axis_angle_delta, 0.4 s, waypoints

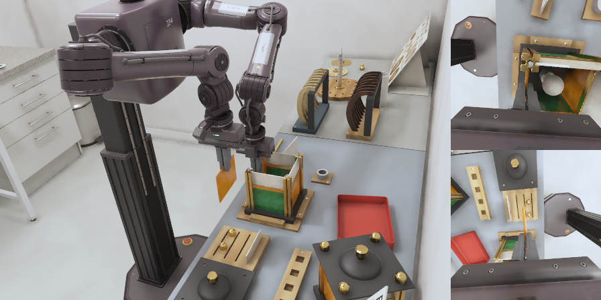R 385 -200 281, 0 0 -100, -100 1 0, 2. L 388 1 126, 0 -1 -100, 100 -1 0, 2. Base. Camera 805 -986 882, -40 75 -53, 91 40 -11

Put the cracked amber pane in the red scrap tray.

right position: 0.0 0.0 0.0; rotation: -0.98 -0.21 -0.01 0.1; gripper: 0.0
left position: 0.8 -0.1 15.3; rotation: 0.26 -0.87 -0.42 0.7; gripper: 0.0
base: 0.0 0.0 0.0
